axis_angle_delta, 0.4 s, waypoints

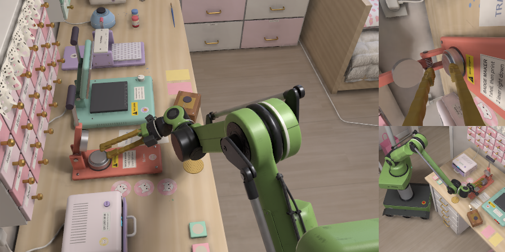R 881 -155 71, 59 72 -37, -24 -28 -93, 30. Camera 196 295 1055, 41 -53 -74, -79 -62 1

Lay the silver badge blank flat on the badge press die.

position: -1.3 -1.4 1.2; rotation: -0.84 0.54 -0.05 0.6; gripper: 0.0
